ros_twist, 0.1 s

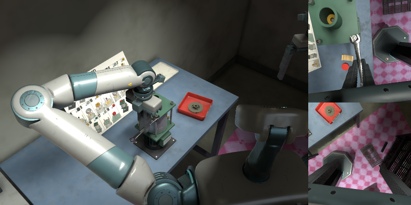R 455 -345 419, 1 0 -100, 0 -100 0, 128. L 405 252 266, 0 -1 -100, -72 -70 0, 13. Base. Camera -313 318 1088, 71 -10 -69, -14 -99 0

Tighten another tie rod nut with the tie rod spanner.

right_twist: {linear: {x: 0.000, y: 0.000, z: 0.000}, angular: {x: 0.00, y: 0.00, z: 0.00}}
right_gripper: {position: 0.128}
left_twist: {linear: {x: -0.012, y: -0.001, z: -0.001}, angular: {x: 0.00, y: 0.00, z: 0.00}}
left_gripper: {position: 0.000}
cmd_vel: {linear: {x: 0.002, y: 0.003}, angular: {z: 0.00}}
